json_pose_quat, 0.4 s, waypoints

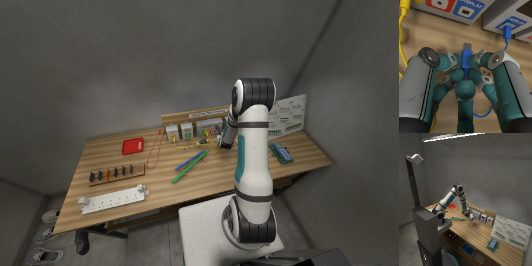R 597 -153 86, 65 -26 -72, -58 -78 -24, 19, tips 0 -22 146, 19 -6 146, 6 7 144, 12 -17 93, -9 -3 145. Base. Head -14 49. Camera 18 168 878, 64 -16 -75, -24 -97 0
{"arm": {"position": [0.597, -0.153, 0.086], "rotation": [0.007, 0.866, -0.329, 0.376], "gripper": 0.019, "thumb": [0.000, -0.022, 0.146], "index": [0.019, -0.006, 0.146], "middle": [0.006, 0.007, 0.144], "ring": [0.012, -0.017, 0.093], "little": [-0.009, -0.003, 0.145]}, "base": [0.000, 0.000, 0.000], "head": [-0.243, 0.850]}

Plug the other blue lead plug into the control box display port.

{"arm": {"position": [0.635, -0.154, 0.061], "rotation": [-0.035, 0.830, -0.322, 0.453], "gripper": 0.005, "thumb": [0.000, -0.023, 0.146], "middle": [-0.002, 0.002, 0.138], "little": [-0.001, 0.002, 0.139]}, "head": [-0.242, 0.850]}
